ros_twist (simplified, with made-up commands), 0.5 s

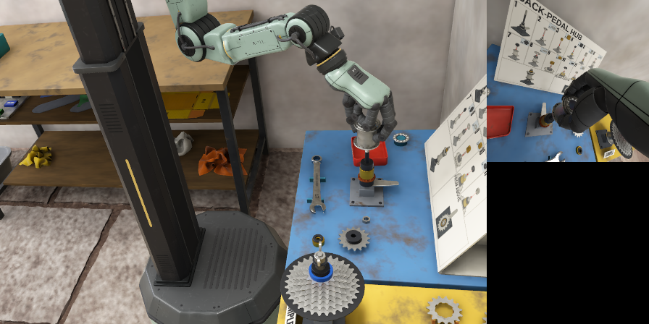R 545 -261 1012, 1 -1 -100, 87 -49 2, 33, tips 20 28 148, 31 79 149, 8 82 150, -14 51 67. Base. Camera 491 -1179 1679, -20 76 -62, 98 14 -14

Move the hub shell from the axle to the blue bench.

twist: {linear: {x: 0.083, y: -0.135, z: 0.019}, angular: {x: 0.01, y: 0.01, z: -0.79}}
gripper: {position: 0.017}
thumb: {thumb_x: 0.000, thumb_y: 0.000, thumb_z: 0.000}
index: {index_x: 0.000, index_y: 0.004, index_z: 0.001}
middle: {middle_x: 0.000, middle_y: 0.000, middle_z: 0.000}
ring: {ring_x: 0.000, ring_y: 0.000, ring_z: 0.000}
cmd_vel: {linear: {x: 0.000, y: 0.000}, angular: {z: 0.000}}
